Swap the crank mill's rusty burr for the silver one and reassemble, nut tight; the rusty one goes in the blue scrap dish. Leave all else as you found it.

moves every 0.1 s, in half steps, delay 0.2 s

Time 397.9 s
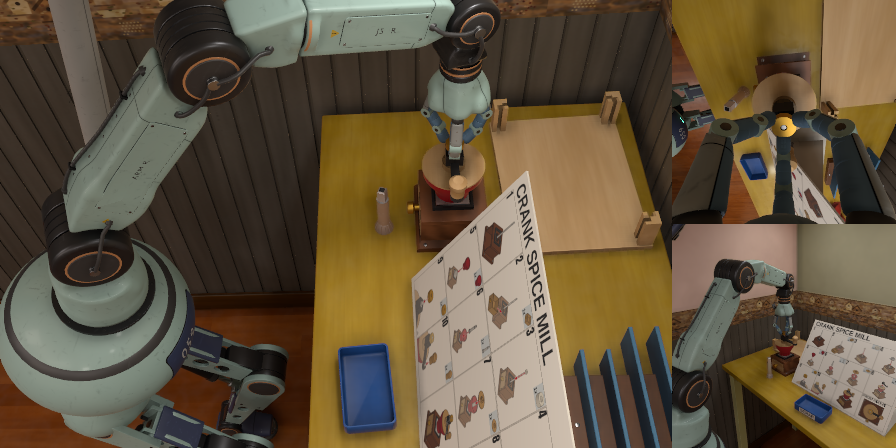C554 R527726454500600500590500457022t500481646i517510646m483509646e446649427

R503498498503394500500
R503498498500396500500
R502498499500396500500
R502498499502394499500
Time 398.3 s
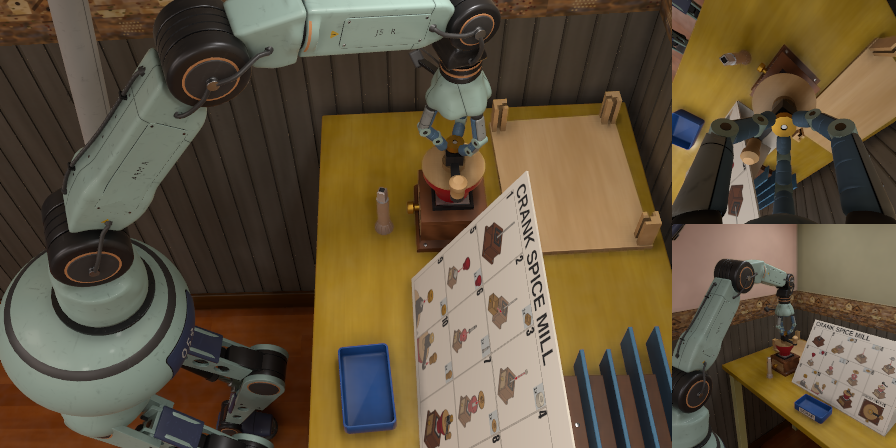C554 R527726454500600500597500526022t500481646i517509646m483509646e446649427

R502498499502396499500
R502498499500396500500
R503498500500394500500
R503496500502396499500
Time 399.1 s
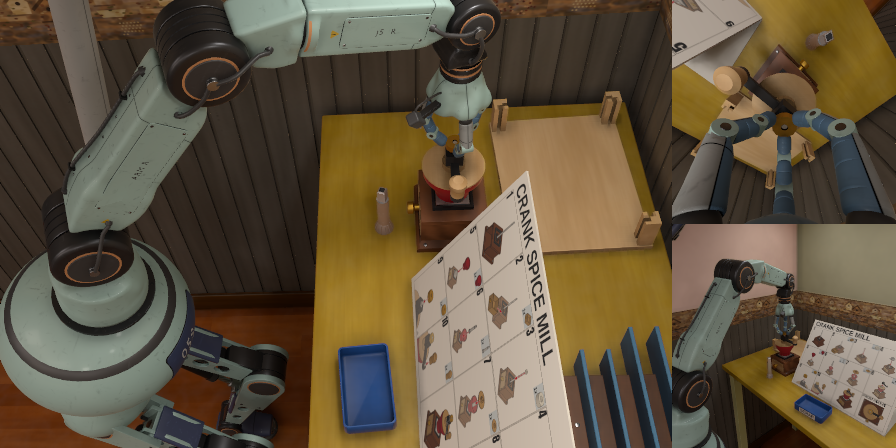C554 R528726454500600500462500593022t500482646i517510646m483510646e446649427

R500494500502396499500
R500494500502396499500
R500492500500396500500
R500492500500396500500
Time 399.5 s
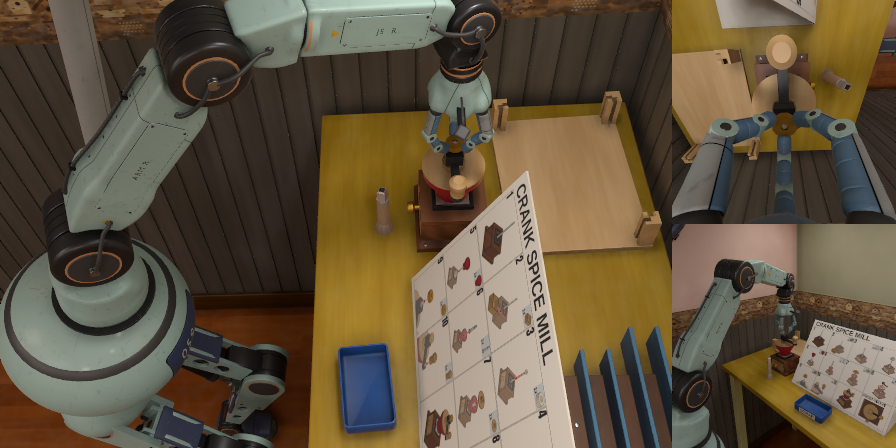C554 R528726454500600500407500537022t500482646i517510646m483510646e446649427

R500492500502418499500
R500492500502460499500
hold
hold
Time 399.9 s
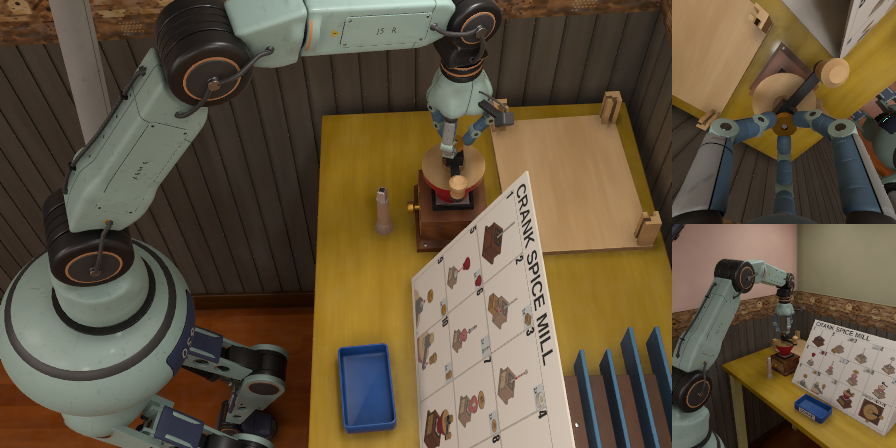C554 R528726454500600500402500481022t500482646i517510646m483510647e446649427

Rt500514493i483489490m518490490
Rt500505498i494496497m506496497
Rt500499500i501501500m499500500
Rt500497500i503501500m498501500
Rt500495500i504502500m496502500
Rt500493500i506503500m495503499
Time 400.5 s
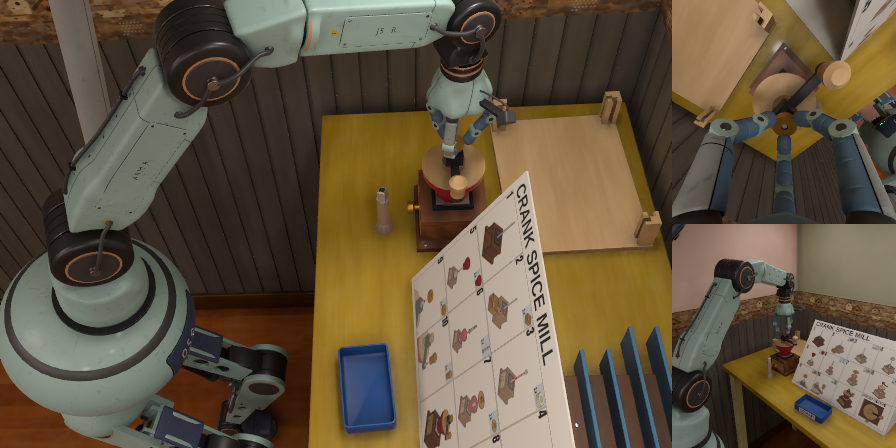C554 R528725454500600500402500481026t500480647i518511647m481511647e446649427

Ri504502500
Rm498501500
R499502498500508500500
R499502498500544500500
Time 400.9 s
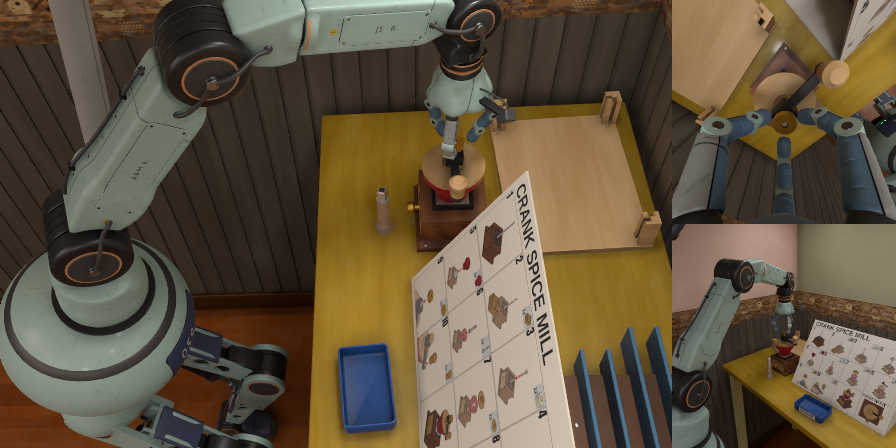C554 R528725454500600500402500481038t500473646i523514647m476514646e446649427

R500500500498582501500
R500500500498602501500
R500502500500604500500
R500500500500604500500
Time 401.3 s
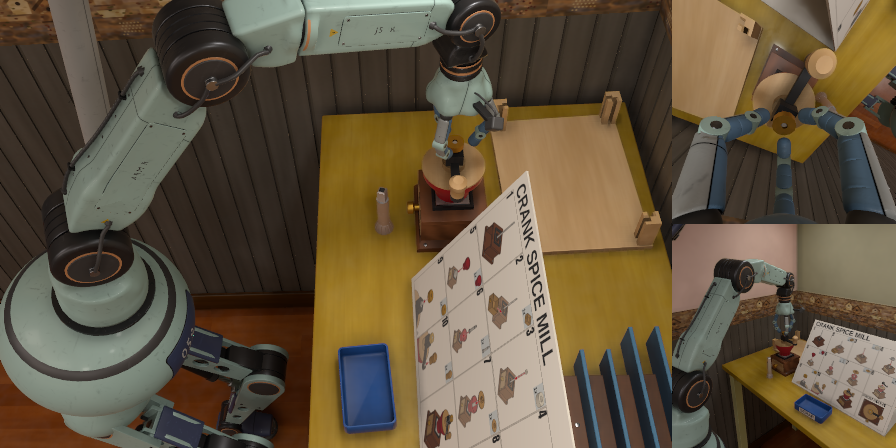C554 R528725454500600500401500514038t500473646i523514647m476514647e446649427

R500500500498604501500
R500502500498604501500
R500502500500604500500
R500500500500606500500
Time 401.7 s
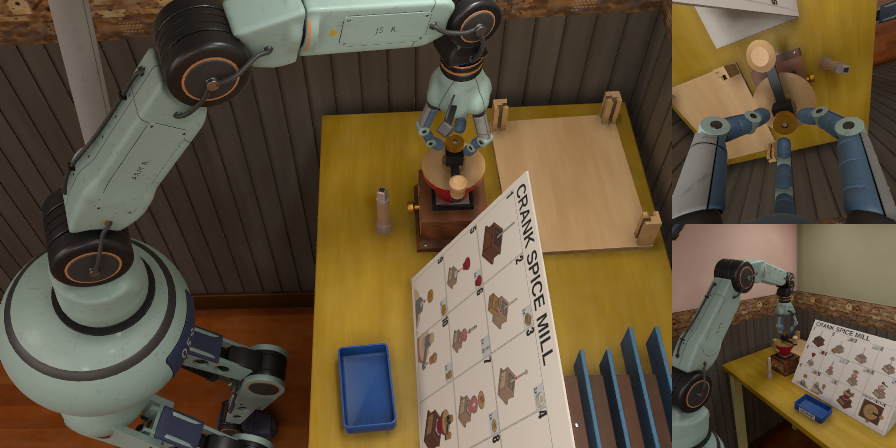C554 R528725454500600500449500586038t500473646i523514647m476514647e446649427

R500500500498604501500
R500500500498604501500
R500500500500604500500
R500500500499606498500
